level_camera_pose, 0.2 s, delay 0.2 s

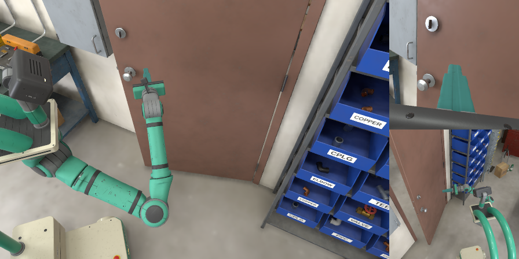R -226 812 998, -21 11 97, 98 0 21, 0. Camera 2091, 0 78 63, 100 1 0
R444703499479511597598500521000

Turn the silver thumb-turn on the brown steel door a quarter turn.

R434700524491508599600500509000
